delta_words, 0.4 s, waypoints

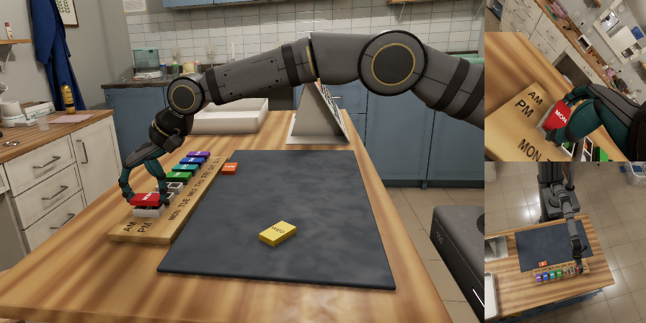R -200 279 606, 0 100 0, -98 0 20, 52, tips 13 6 105, 20 71 106, 5 71 105. Base. Camera 332, -2 34 94, 100 6 0

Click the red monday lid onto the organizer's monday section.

R down 6 near 2 close 14t501529495i499486498m500484497 B500500500
